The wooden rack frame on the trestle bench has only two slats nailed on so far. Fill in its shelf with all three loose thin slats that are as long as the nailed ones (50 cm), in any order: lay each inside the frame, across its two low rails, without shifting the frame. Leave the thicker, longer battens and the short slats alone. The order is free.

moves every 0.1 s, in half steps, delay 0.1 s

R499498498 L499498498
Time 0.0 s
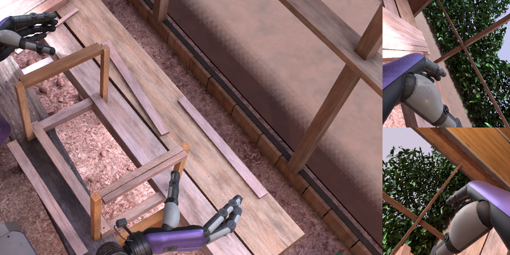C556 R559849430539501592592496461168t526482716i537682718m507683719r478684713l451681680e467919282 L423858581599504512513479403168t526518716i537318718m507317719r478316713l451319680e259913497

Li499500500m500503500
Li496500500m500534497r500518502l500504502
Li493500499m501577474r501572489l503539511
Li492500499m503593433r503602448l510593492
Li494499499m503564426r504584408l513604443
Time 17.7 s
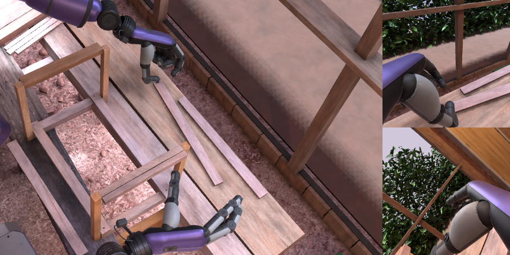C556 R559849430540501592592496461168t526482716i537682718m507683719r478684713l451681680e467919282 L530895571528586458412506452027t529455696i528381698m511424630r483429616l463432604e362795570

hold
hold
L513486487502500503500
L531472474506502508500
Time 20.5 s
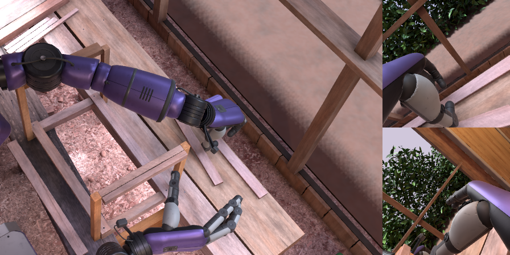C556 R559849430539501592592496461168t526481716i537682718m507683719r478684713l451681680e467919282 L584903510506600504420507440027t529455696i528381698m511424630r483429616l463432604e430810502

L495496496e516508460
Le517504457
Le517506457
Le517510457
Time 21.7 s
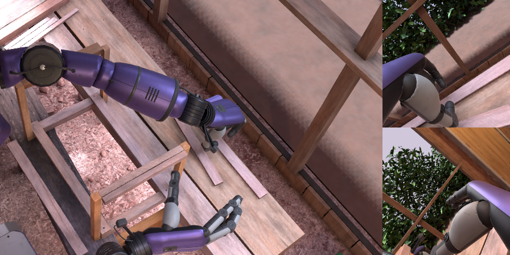C556 R559849430540501592592496460168t526481716i537682718m507683719r478684713l451681680e467919282 L584903510506600503420507440027t529455696i528381698m511424630r483429616l463432604e432795493

hold
hold
hold
L493502497
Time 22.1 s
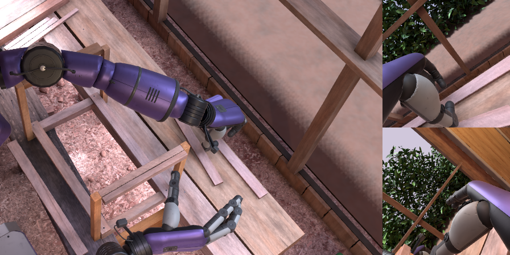C556 R559849430539501592592496461168t526481716i537682718m507683719r478684713l451681680e467919282 L584903510506600504420507440027t529455696i528381698m511424630r483429616l463432604e432795493

L494508499
L494516499
L495518496499500498500
L495512496
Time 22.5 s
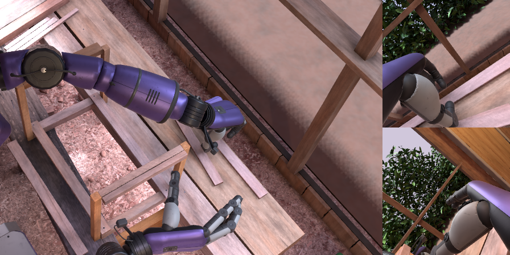C556 R559849430539501592592496461168t526481716i537682718m507683719r478684713l451681680e467919282 L584906510505600504420507440027t529455696i528381698m511424630r483429616l463432604e433797492

hold
hold
hold
L494502495
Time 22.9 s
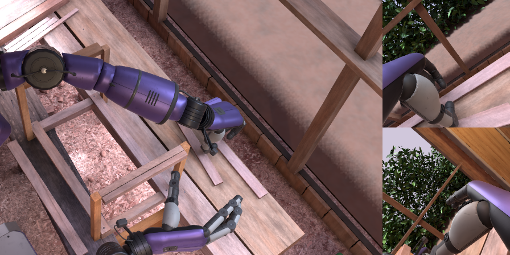C556 R559849430539501592592496461168t526481716i537682718m507683719r478684713l451681680e467919282 L584907510506600503420507440027t529455696i528381698m511424630r483429616l463432604e433798493

L494510495
L495514496
L494512499
L493506497
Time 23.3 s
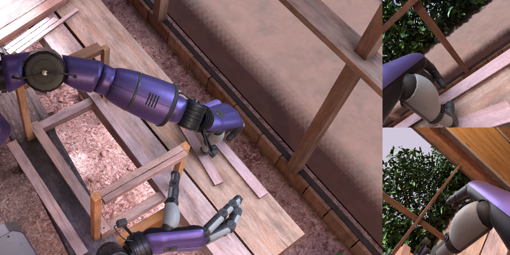C556 R559849430539501592592496461168t526481716i537682718m507683719r478684713l451681680e467919282 L584910510506600503420507440027t529455696i528381698m511424630r483429616l463432604e433800492

L493502497
L495504496
Li500501499
Lt501495500i501505499
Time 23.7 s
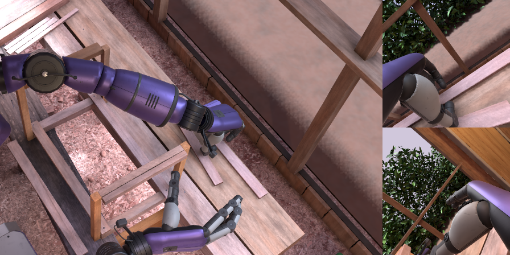C556 R559849430539501592592496461168t526481716i537682718m507683719r478684713l451681680e467919282 L584911510506600503420506440027t528455696i528381698m511424630r483429616l463432604e433801492

Lt501495500i501505500
L493504497i501505500
Lt500496500i500505500
Lt500494500i500505500
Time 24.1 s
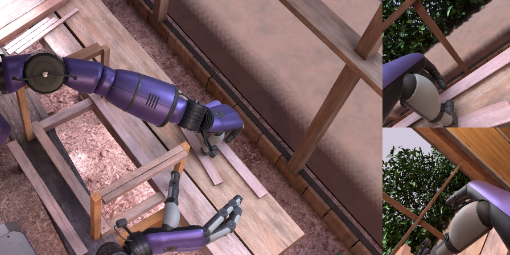C556 R559849430539501592592496461168t526481716i537682718m507683719r478684713l451681680e467919282 L584911510506600503420506440020t529451696i530386698m511424630r483429616l463432604e433802492

Li500505500
Li500505500
Lt500500499i500500499
Lt501498498i501504498m500500498r500500498l500499499
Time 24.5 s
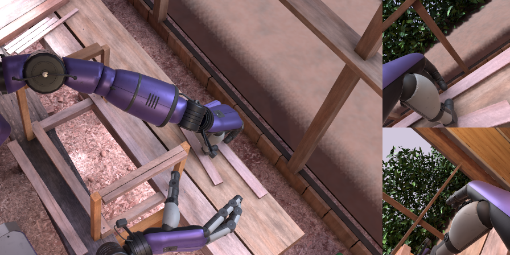C556 R559849430539501592592496461168t526481716i537682718m507683719r478684713l451681680e467919282 L584911510506600503420506440015t529448696i530390698m511424630r483429616l463432604e433802492

L493502497m500500496r500500496l500499497
Lt500497499m500500495r500500495l500499496
Lt500496500i500503499m500500496r500499496
Lr500499497l501500498
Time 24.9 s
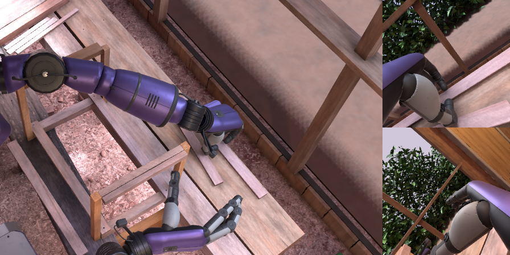C556 R559849430539501592592496461168t526481716i537682718m507683719r478684713l451681680e467919282 L584911510506600503420506440014t529448695i530391697m511424625r483429612l462431601e433802492

Lm500500498
Li500503499l501500499
hold
hold
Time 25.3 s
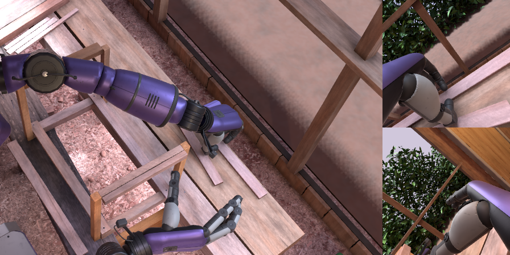C556 R559849430539501592592496461168t526481716i537682718m507683719r478684713l451681680e467919282 L584911510506600503420507440014t529448695i530391697m511424623r483429610l463431599e433801492

hold
hold
hold
L493504497
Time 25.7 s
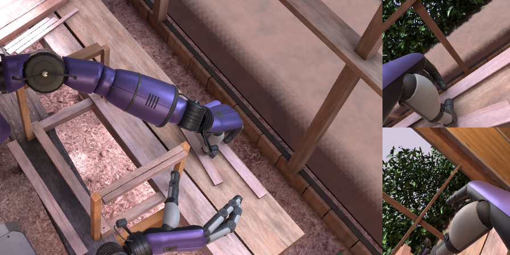C556 R559849430539501592592496461168t526481716i537682718m507683719r478684713l451681680e467919282 L584911510506600503420507440014t529448695i530392697m511424623r483429610l463431599e433801492

L493506497
hold
L493508497
hold
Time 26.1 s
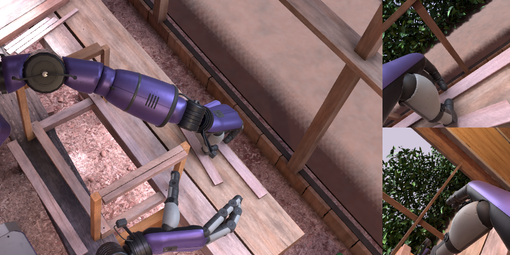C556 R559849430539501592592496461168t526481716i537682718m507683719r478684713l451681680e467919282 L584911510506600503420507440014t529448695i530392697m511424623r483429610l463431599e433801492

hold
hold
L493506497
L493502497
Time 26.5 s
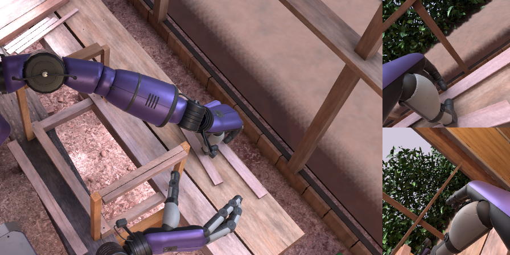C556 R559849430539501592592496461168t526481716i537682718m507683719r478684713l451681680e467919282 L584911510506600503420507440014t529448695i530392697m511424623r483429610l463431599e433802492

L493498497t500497500i500502500
Lt500499500i500501500
Lt500501500i500499500
Lt500503500i500498500
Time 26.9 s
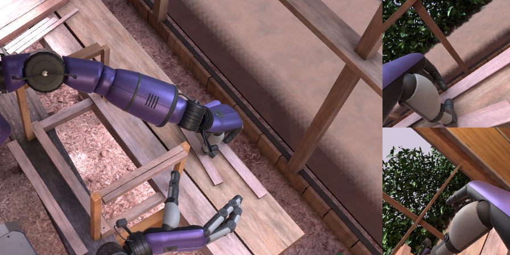C556 R559849430539501592592496461168t526481716i537682718m507683719r478684713l451681680e467919282 L584911510506600503420507440014t529448696i530391697m511424623r483429610l463431599e433801493

Lt500504500i500497500
hold
hold
hold
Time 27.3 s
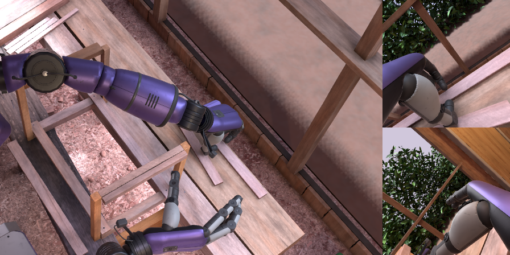C556 R559849430539501592592496461168t526481716i537682718m507683719r478684713l451681680e467919282 L584911510506600503420507440018t529451696i530388697m511424623r483429610l463431599e433801493

L493494497
L492480498t500502500
L486464505t499507501i499494500m500500502r500500502l500500502
L468452517503504501500t500504500i499493500m500500504r500500503l500500503
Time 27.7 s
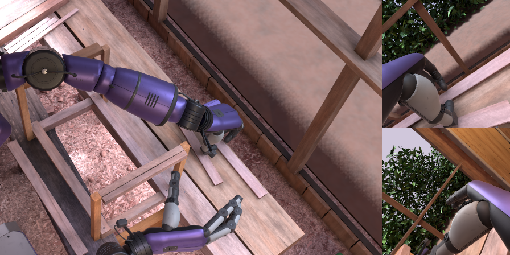C556 R559849430539501592592496461168t526481716i537682718m507683719r478684713l451681680e467919282 L584909510506600504420507440020t529452696i530388697m511424623r483429610l463431599e433800493

L448452526505506504500t500502500m500500506r500500504
L431462530505508507500r500500503l500500503
L420474528506510508500t500499500r500501503l501501502
L421488522507510510500m499500501l501501502
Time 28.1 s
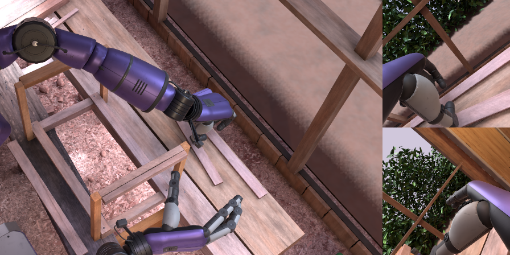C556 R559849430539500592592496461168t526481716i537682718m507683719r478684713l451681680e467919282 L572901517506599508418510444027t529456696i529381697m511424629r483429614l462431603e426783504

L427498514505510511500
L438510506505510511500m500500501
L451518502505508511500
L466520496504504509500
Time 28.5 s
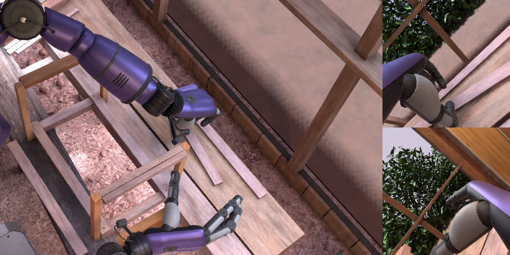C556 R559849430539500592592496461168t526481716i537682718m507683719r478684713l451681680e467919282 L557902520504599513413510452026t529455696i529381697m511424629r483430616l463432604e418770513

L478518493503502508500
hold
L493502497
hold
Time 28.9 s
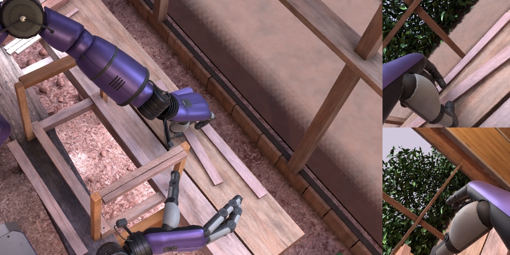C556 R559849430539501592592496461168t526481716i537682718m507683719r478684713l451681680e467919282 L554906520501599515412509453026t529455696i529381697m511424630r483430616l463432604e417770514

hold
L497502499
L499514498
L496526498
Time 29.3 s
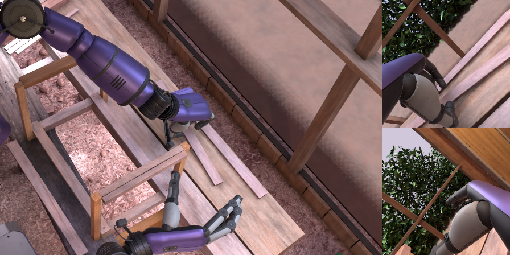C556 R559849430539501592592496461168t526481716i537682718m507683719r478684713l451681680e467919282 L553906520501599515412508453026t529455696i529381697m511424630r483430616l463432604e418770514

L496528498
L496520498t500495500i500504501
L499506498
Li500505500
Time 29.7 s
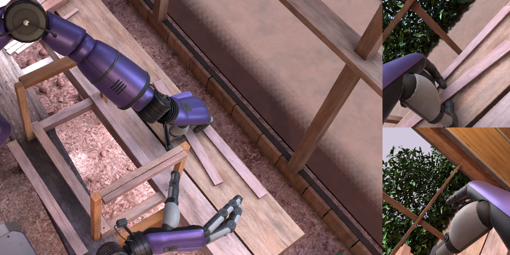C556 R559849430539501592592496461168t526481716i537682718m507683719r478684713l451681680e467919282 L553911519500599515412507453023t529453696i529383698m511424630r483430616l463432604e419774514

Lt500494500i500500499
L496500498
Li500499500
hold
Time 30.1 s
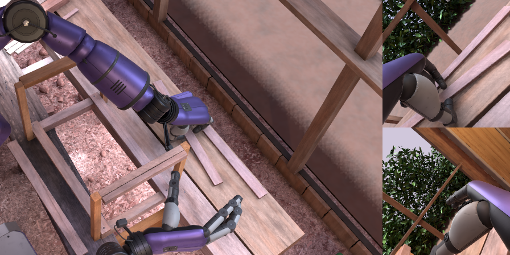C556 R559849430539501592592496461168t526481716i537682718m507683719r478684713l451681680e467919282 L553911519500599515412507453016t529446696i529384698m511424630r483430616l463432604e419774514

Lt501499500
Lt501498500
Lt500501500i500503499r500500499l500500499
Lt501497499i501507498m500500496r500499496l500499497
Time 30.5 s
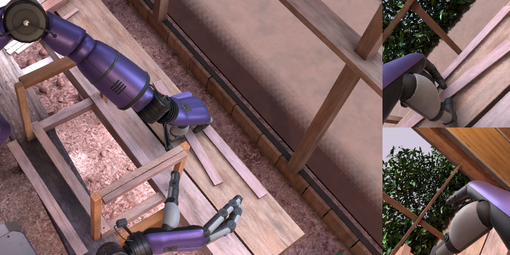C556 R559849430539501592592496461168t526481716i537682718m507683719r478684713l451681680e467919282 L553912519501599515412508453015t529445695i529384698m511424630r483430616l463432604e419774514

Lt501494497i502510496m500501494r500500495l501499495
Lm500501494r500500495
Lt500493498i501508498m500500494r500500495l501499496
Lt501492498i501508498m500500494r499499495l501499496
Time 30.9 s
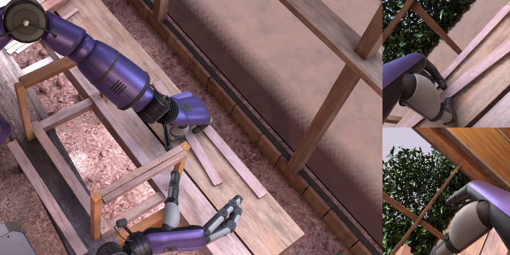C556 R559849430539501592592496461168t526481716i537682718m507683719r478684713l451681680e467919282 L553912519501599515412508453012t530445695i530388696m511425623r483430610l463431599e419774514

Lt500490497i501510497m500500495r499499495l501499496
L497500499t501489496i502511496m500500495r500499495l501499496
Lm500500495r500499495l500499496
Lt501487496i502512496m500500495r500499495l500499496
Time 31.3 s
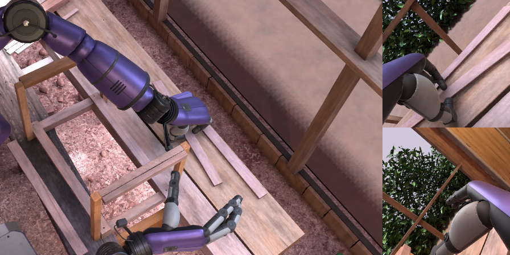C556 R559849430539501592592496461168t526481716i537682718m507683719r478684713l451681680e467919282 L553912519501599515412508453012t530445695i530389697m511424616r483429604l463429594e419774514

Lm500499496r499499496l500499497
Lm500498497r499498497l500499497
hold
Lm500498498r499497499l500499499
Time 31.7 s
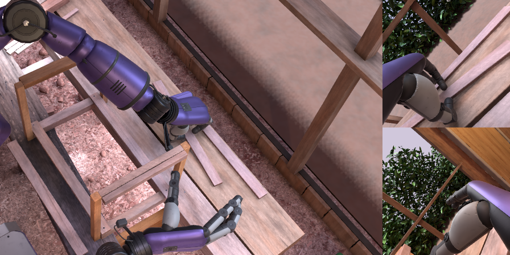C556 R559849430539501592592496461168t526481716i537682718m507683719r478684713l451681680e467919282 L553911519501599515412508453012t530445696i530389697m511423611r483427599l462428590e419774514

hold
hold
L496500498
L496498498
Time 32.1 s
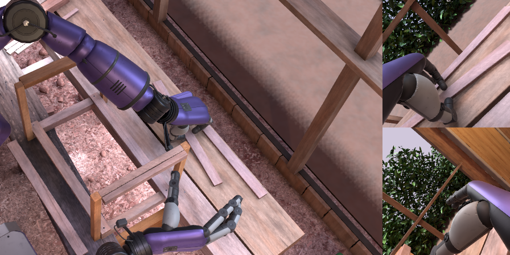C556 R559849430539501592592496461168t526481716i537682718m507683719r478684713l451681680e467919282 L553911519501599515412508453013t530445696i530389697m511421609r482425598l461427589e419774514

L497496499
L497492499
L497486499
L497474499
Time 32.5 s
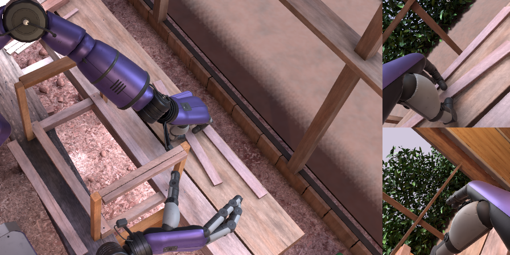C556 R559849430539501592592496461168t526481716i537682718m507683719r478684713l451681680e467919282 L553911519501599515412508453013t530444696i530389697m511421609r482425598l461427589e419774514

L499466498
L497464499
L496472498
hold
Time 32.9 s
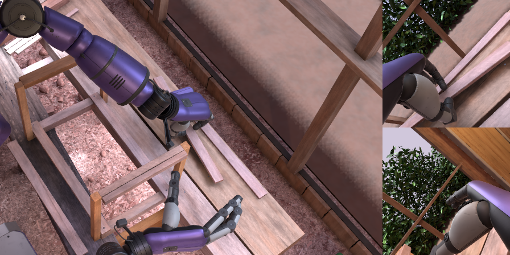C556 R559849430539501592592496461168t526481716i537682718m507683719r478684713l451681680e467919282 L553904520501599515412508453013t530444696i530389697m511421609r482425598l461427589e417770515

L498494497
hold
hold
L494494499500502500500
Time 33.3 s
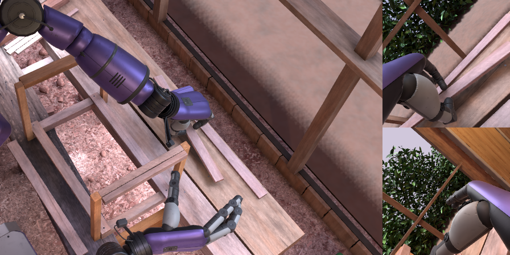C556 R559849430539501592592496461168t526481716i537682718m507683719r478684713l451681680e467919282 L553904519501599515412508453013t530444696i530389697m511421609r482425598l461427589e417770515

L478490503500504500500
L460484508500504500500
L441478513499506498500
L428474518498510501500
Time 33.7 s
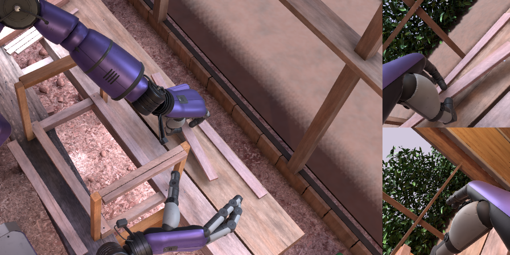C556 R559849430539500592592496461168t526481716i537682718m507683719r478684713l451681680e467919282 L548902521502599515411509456013t530444696i530389697m511421609r482425598l461427589e414766518

L413470518499512503500
L404468515498512504500
L399470501496512505500
L401474490496512508500
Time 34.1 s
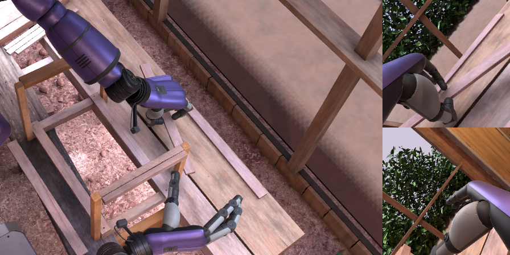C556 R559849430539500592592496461168t526481716i537682718m507683719r478684713l451681680e467919282 L530895524506599516407511465013t530444696i530389697m511421609r482425598l461427589e399755531

L413480475497510509500
L429484459498508508500
L448488441
L464494430
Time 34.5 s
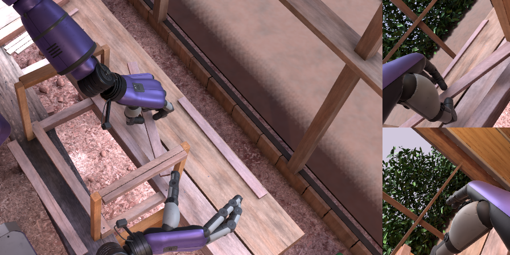C556 R559849430539500592592496461168t526481716i537682718m507683719r478684713l451681680e467919282 L514890517508599515405512472013t529444696i530389697m511421609r482425598l461427589e384749541

L484498416500496510500
L496498406501494509500
L499498406502490506500
L499498413501488504500
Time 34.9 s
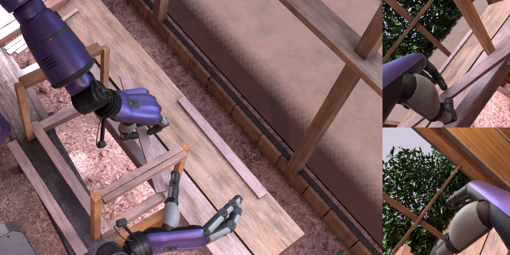C556 R559849430540501592592496460168t526481716i537682718m507683719r478684713l451681680e467919282 L511889499505599515406509468013t529444696i530389697m511421609r482425598l461427589e389747535

L494500427501486504500
L486502437499484503500
L472502449501484502500
L459504468501482502500
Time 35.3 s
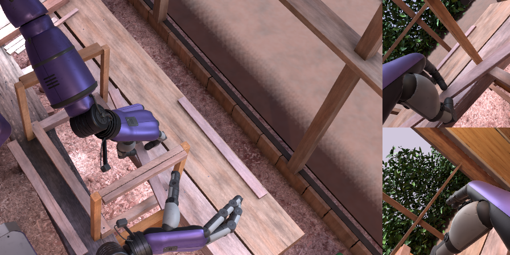C556 R559849430540501592592496461168t526481716i537682718m507683719r478684713l451681680e467919282 L508889484502599515410508457013t529444696i530389697m511421609r482425598l461427589e398747524

L449506489499482503500
L441512506499484503500
L443516522499486503500
L450524527499490503500
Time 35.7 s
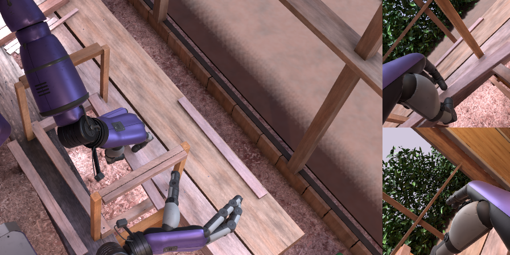C556 R559849430539501592592496461168t526481716i537682718m507683719r478684713l451681680e467919282 L497891483501599516417509445013t529444696i530389697m511421609r482425598l461427589e400746521

L465532524498494504500
L479538515
L488534508501498504500
L492528503
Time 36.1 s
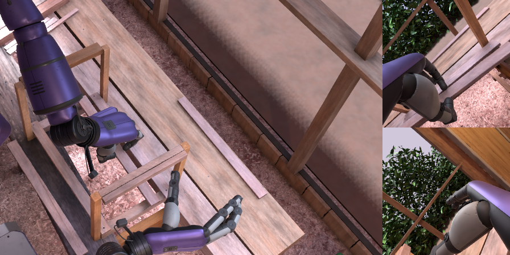C556 R559849430539501592592496461168t526481716i537682718m507683719r478684713l451681680e467919282 L491899487499599514419508442013t529444696i530389697m511421609r482425598l461427589e399750527

L496518501
L497512499
hold
hold
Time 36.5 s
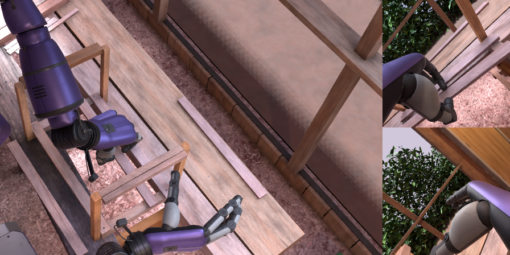C556 R559849430539501592592496461168t526481716i537682718m507683719r478684713l451681680e467919282 L490903488498599515419508441013t529444696i530389697m511421609r482425598l461427589e401753527

Lr500499499
Lt501494498i501506498
Lt500501500i500499500r500501500l500500501
Lt500502500i500498500r500501500l500500501
Lt500503500i500497500l501500500
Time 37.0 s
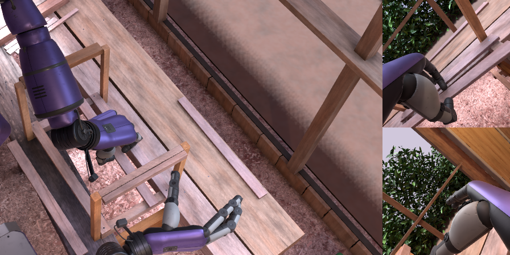C556 R559849430539501592592496461168t526481716i537682718m507683719r478684713l451681680e467919282 L490902488498599515419508441014t529445696i530389697m511421609r482426598l461427589e401753527

L499500498l501500500
hold
hold
L497498499
Ll499500500
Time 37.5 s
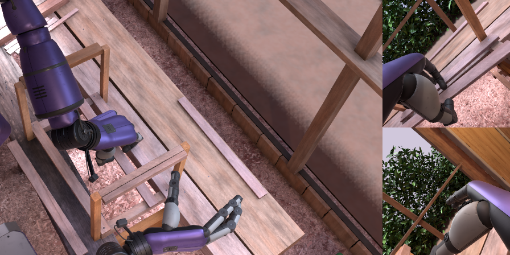C556 R559849430539501592592496461168t526481716i537682718m507683719r478684713l451681680e467919282 L490903488498599515419508441017t529447696i530386697m511421609r482426598l461427589e401754527

hold
Lr500499500
hold
L499498498
L500486500
L503468501499500498500t500502500m500501502r500501502l501501501
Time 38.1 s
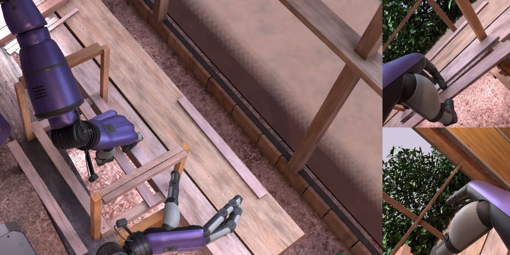C556 R559849430539501592592496461168t526481716i537682718m507683719r478684713l451681680e467919282 L490903488498599515419508441018t529447696i530386697m511421609r483425598l459427589e401754527

L513448508498500497500t499507500i499496500m500501509r500501503l500499504
L528436517494500495500i499495500m500504513r501503510l501502506
L551440533488500493500m500503513r500502507l502504510
L572454545484500491500t500502500m500500510r500501504l502503506
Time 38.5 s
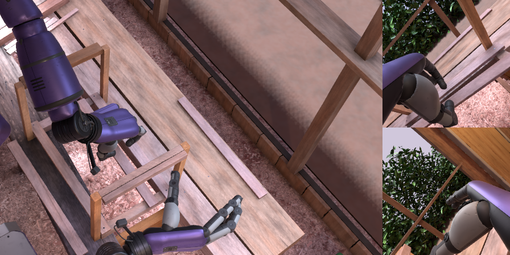C556 R559849430539501592592496461168t526481716i537682718m507683719r478684713l451681680e467919282 L494893489501599514419509441024t529453696i529383697m511424618r483427603l460427593e396750530

L584472556482500488500i500500501m500499507r499501504
L590482557484498487500l501500503
L590488557485498486500r500500504l501500503
L592490556490500485500r500500504l501500503
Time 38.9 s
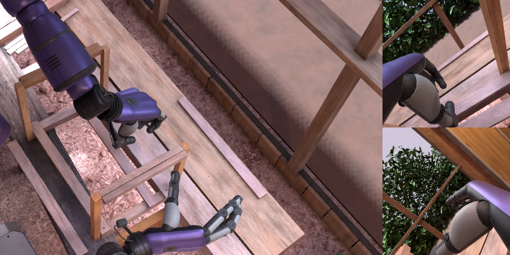C556 R559849430539501592592496461168t526481716i537682718m507683719r478684713l451681680e467919282 L512887499505600502420505440026t528455696i529381698m511424629r482429610l461430600e390755539

L593494558493500486500r500500504l501500502
L592496556495498486500l501501502
L594500552498498487500r500501502
L596502548499498488500
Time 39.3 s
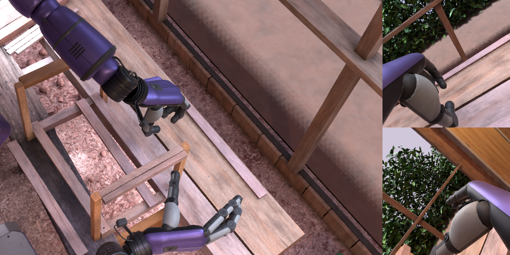C556 R559849430540501592592496461168t526481716i537682718m507683719r478684713l451681680e467919282 L533885511509599494420504440026t529455696i529381698m511424629r483429615l462431604e393766542

L599508542
L603512534
L603520519506498491500
L603526502510496493500
